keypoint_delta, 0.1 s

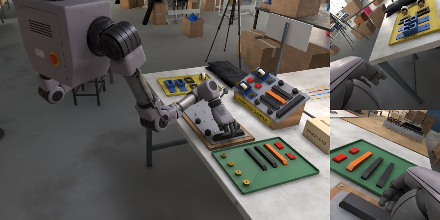R 311 720 1051, 27 96 7, 39 -4 -92, 22, tips 16 29 123, 22 66 125, 5 65 124, -12 43 56, -28 40 50. L -299 641 1482, 0 100 0, -62 0 -79, 96, tips 15 12 123, 26 -105 124, 5 -106 125, -16 -106 122, -40 -102 103. Base. Camera 773, 1 50 86, 100 -2 0

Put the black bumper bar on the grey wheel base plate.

R510482489483502508499502506t500498500i500501500m500501500r500500502l500500501 L500500500t500500500i500500500m500500500 B500500500
